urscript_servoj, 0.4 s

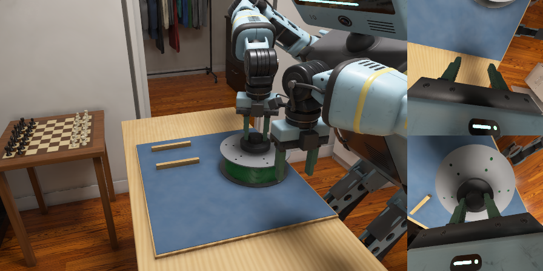R joints 158 9 -113 103 -57 69 15, 429 3 118, 0 -1 -100, -91 41 0, 40. L joints 148 51 -100 121 108 -91 -22, 431 220 136, 1 1 -100, -100 1 -1, 62. Torso joints 324. Base. Camera 770 747 543, -22 -86 -46, -97 26 -2
servoj([2.7607, 0.1615, -1.9776, 1.8010, -0.9959, 1.2126, 0.2551]) # right
rq_move(163) # right
servoj([2.5803, 0.8959, -1.7421, 2.1124, 1.8783, -1.5886, -0.3864]) # left
rq_move(112) # left
set_torso([0.324])
set_base([0.000, 0.000, 0.0000])

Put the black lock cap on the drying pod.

servoj([2.7646, 0.1530, -1.9939, 1.7976, -0.9837, 1.2009, 1.0800]) # right
rq_move(186) # right
servoj([2.5787, 0.8960, -1.7430, 2.1116, 1.8770, -1.5877, -0.3875]) # left
set_base([0.000, 0.000, 0.0001])
